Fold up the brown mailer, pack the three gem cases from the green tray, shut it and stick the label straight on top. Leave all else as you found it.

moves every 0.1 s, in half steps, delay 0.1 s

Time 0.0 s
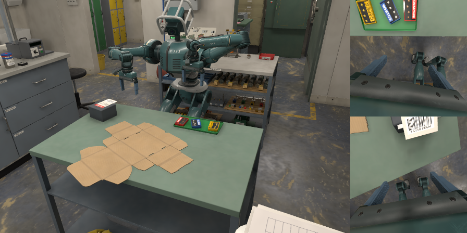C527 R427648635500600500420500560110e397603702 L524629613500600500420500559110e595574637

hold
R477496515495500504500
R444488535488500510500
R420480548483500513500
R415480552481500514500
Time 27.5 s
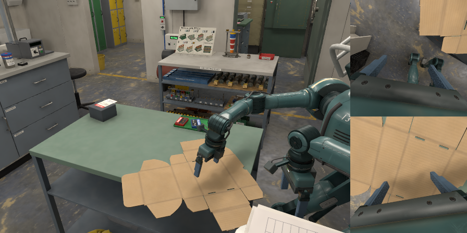C527 R528663461486598515571500570110e584616510 L582645397500600500503500600110e624590334

hold
hold
R462514528509490510500
R425524557516480520500 L498500499
R413528565519478524500
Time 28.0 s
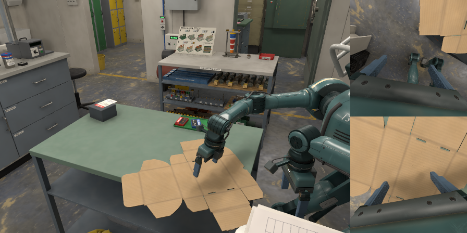C527 R523665465480596518567500574110e584616511 L583645397500600500503500600110e624590334

R419528559519478522500
R447530538513484515500 L500502500
R476532517
R493534504501498504500
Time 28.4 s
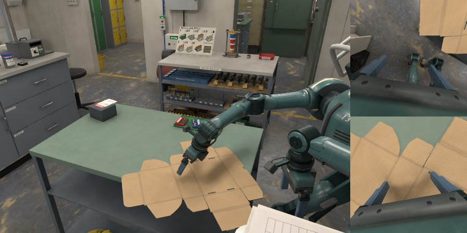C527 R508672476465590525557500582110e584619512 L582645397500600500503500600110e624590334

R502532501501504502500
R519526509498524501500
R540526517495546497500
R548528515487550489500
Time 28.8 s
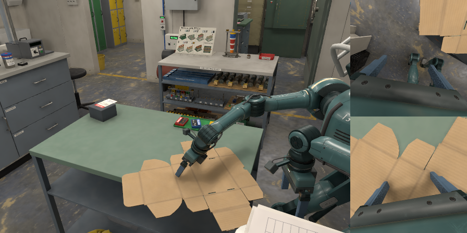C527 R510673477466589530566500576109e584620511 L582645397500600500503500600110e624590334

R543526512479542485500
R529512506482526489500
R513492502
R504456501
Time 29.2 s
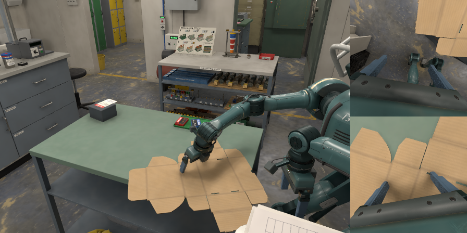C527 R517674480480594529581499558110e584620514 L582646397500600500503500600110e624590334

R500426500
R502446499
hold
hold
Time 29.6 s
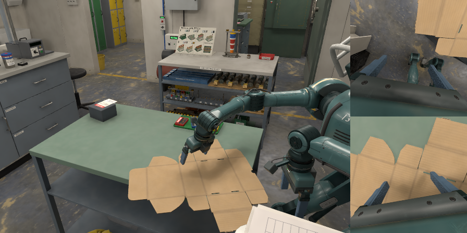C527 R517663480480594528582500557110e584614515 L582645397500600500503500600110e624590334

hold
R494518493494484495500
R491536490489468491500
R491548492491468490500
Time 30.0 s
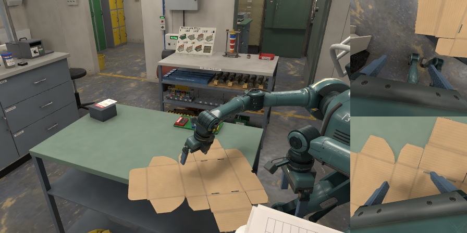C527 R516666479480595523577500564110e584616516 L582645397500600500503500600110e624590334

R494552493491476492500
R498546494494486495500
R500534500500496500500
R499526502507506510500
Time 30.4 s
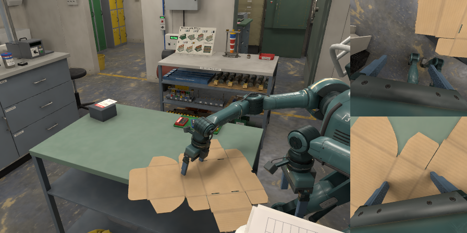C527 R516674478482597516566500575110e584620515 L582645397500600500503500600110e624590334

R500524506513516515500
R503526510509528510500 L496502501500500500500
R506524513501536504500
R507510508498528501500 L498500501
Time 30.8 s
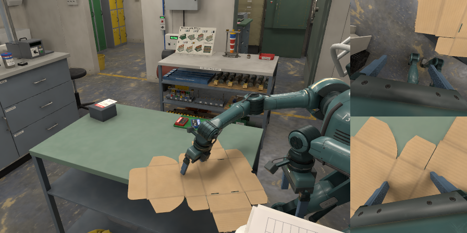C527 R515674479477594527575500566109e584620513 L582645397500600500503500600110e624590334

R507490502
R502456501
R499426502e500468506
R500446500e501482502
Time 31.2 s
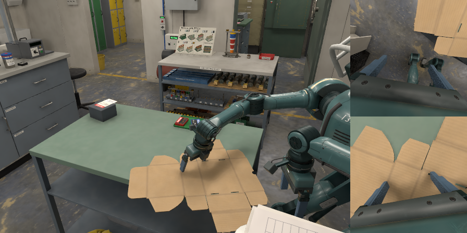C527 R516667480480594528580500559110e584616514 L582645397500600500503500600110e624590334

R500482500e500492500
Re499498498
hold
R504500499499496498500 L499502504500496500491
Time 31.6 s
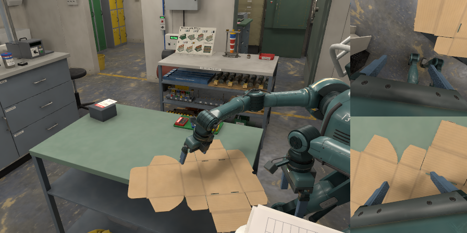C527 R516663480480594527581500559110e584615514 L582645397500600500503500600110e624590334

R519502501495476491500 L496510530501476502500
R535504505491454484500 L494520558501452502489
R540506509490444480500 L493522571501442502500e449468546
R543506506489442478500 L493522571503442503494e452468549
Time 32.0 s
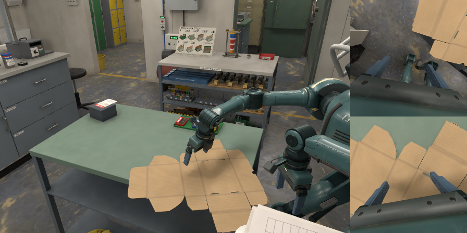C527 R521663480482597519564497577110e584616524 L581648406499600501479499598094e616585341

R545504504489442478500 L495524568503442503500e453474553
R543502506489442478500 L493524571503442503493e454476557
R544504508489442478500 L493522571503442503500
R542504507490446480500 L493522569503440503493
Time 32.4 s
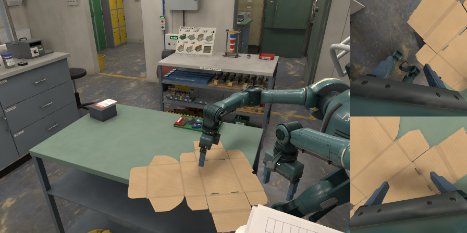C527 R531664482493600505524497597110e586618534 L580653421497600502439497579081e605580354

R526502503494466487500 L493524569503440503500
L493524569504442505493
L493522569504442505500e466482578
L493522569503442503493e471484579
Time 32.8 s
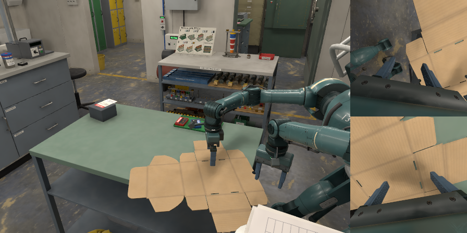C527 R535664482500600500503500600110e587618536 L578659437494600502411494545067e596576370

L493522569503442503500e474492583
L494522564503444503500e479496577
L497512540502466501500
L499504513
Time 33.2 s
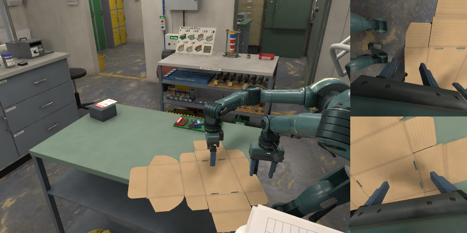C527 R535664482500600500503500600110e587618536 L577663451492600500400492505060e592575385

hold
L499500498500500500500
hold
hold
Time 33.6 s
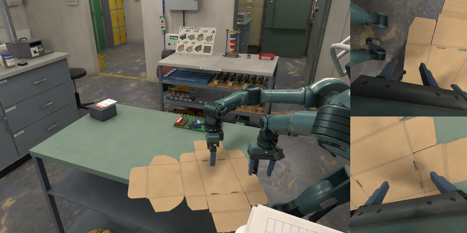C527 R535664482500600500503500600110e587618536 L577664452492600500400492503060e592575385

B501498502
B501496504
B501494505
B501493506
B502492506
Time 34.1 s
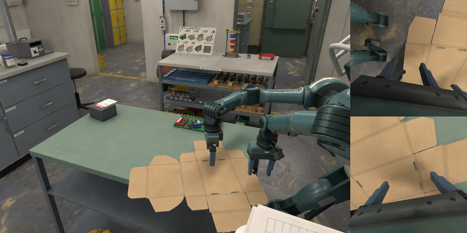C527 R535664483500600500502500600110e585618537 L577663452492600500400492502060e592575386

B502491507
B502490508
B502490508
B502490508
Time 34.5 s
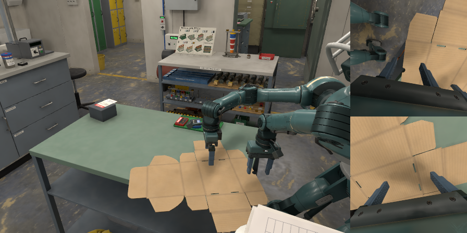C527 R533664484500600500500500600110e583618539 L576663454492600500400492500060e593575389

B502491507
B502492507
B501493506
B501494505
